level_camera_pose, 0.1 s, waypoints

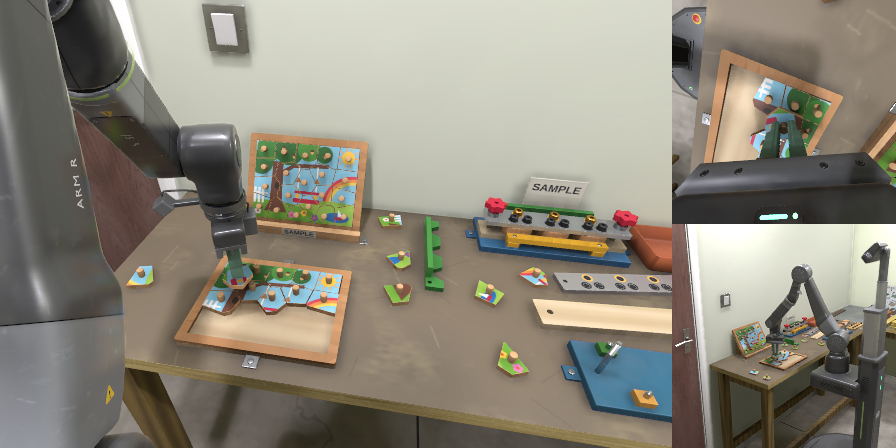R -167 461 485, 0 100 0, -28 0 96, 11. Base. Camera 1331, 1 60 80, 100 -2 0
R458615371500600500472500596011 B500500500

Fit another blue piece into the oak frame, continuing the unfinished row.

R460615368500600500456500590000
